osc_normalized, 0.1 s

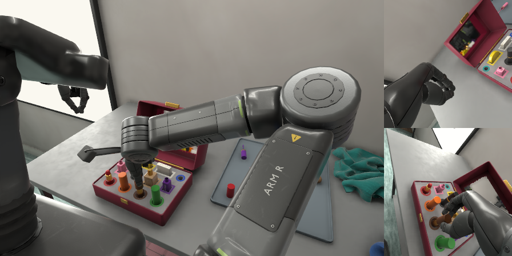R 378 40 112, 1 1 -100, 79 62 1, 15, tips 14 31 124, 24 60 125, 6 61 125, -10 43 56, -22 42 51. L 483 298 223, -1 0 -100, -89 45 0, 0, tips 15 -42 124, 23 -50 125, 6 -50 125, -10 -41 61, -22 -40 55. Base. Camera -7 -254 559, 80 29 -53, 34 -94 0

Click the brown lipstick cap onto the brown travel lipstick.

[0.000, 0.002, -0.029, 0.000, 0.000, 0.000, 0.99, 0.000, 0.000, 0.000, 0.000, 0.000, 0.000, 0.000, 0.000, 0.000, 0.000, 0.000, 0.000, 0.000, 0.000, 0.000, 0.000, 0.000, 0.000, 0.000, 0.000, 0.000, 1.00, 0.000, 0.000, 0.000, 0.000, 0.000, 0.000, 0.000, 0.000, 0.000, 0.000, 0.000, 0.000, 0.000, 0.000, 0.000, 0.000, 0.000, 0.000]
